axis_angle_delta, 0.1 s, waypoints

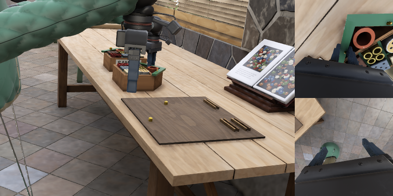R 639 -539 1077, 0 0 -100, 0 -100 0, 110. L 695 560 872, 1 0 -100, -54 -84 0, 23. Camera 662 -1408 1310, 2 95 -30, 100 1 9

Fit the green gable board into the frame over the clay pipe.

right position: 0.0 0.0 0.0
left position: 0.0 0.0 0.0; rotation: -0.30 -0.95 -0.11 0.2; gripper: 3.3
